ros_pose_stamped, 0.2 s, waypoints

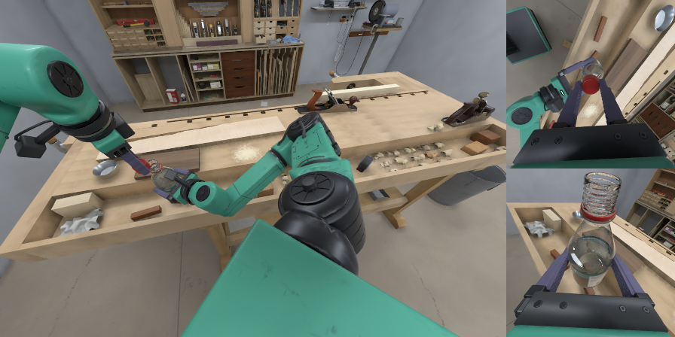R 511 -196 1041, 94 0 -35, 6 -99 16, 71. L 477 -152 1178, 19 -17 -97, 96 -17 22, 33. Camera 96 -68 1483, 35 -55 -76, -84 -54 0
right_pose: {position: {x: 0.5109, y: -0.1958, z: 1.0406}, orientation: {x: 0.819, y: 0.070, z: 0.568, w: 0.048}}
right_gripper: {position: 0.0714}
left_pose: {position: {x: 0.4766, y: -0.1520, z: 1.1781}, orientation: {x: 0.765, y: 0.630, z: 0.019, w: 0.130}}
left_gripper: {position: 0.0332}

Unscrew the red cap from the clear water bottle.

right_pose: {position: {x: 0.5176, y: -0.2394, z: 1.0427}, orientation: {x: 0.825, y: 0.000, z: 0.560, w: 0.068}}
right_gripper: {position: 0.0618}
left_pose: {position: {x: 0.4803, y: -0.1551, z: 1.1711}, orientation: {x: 0.867, y: 0.477, z: 0.046, w: 0.136}}
left_gripper: {position: 0.0236}
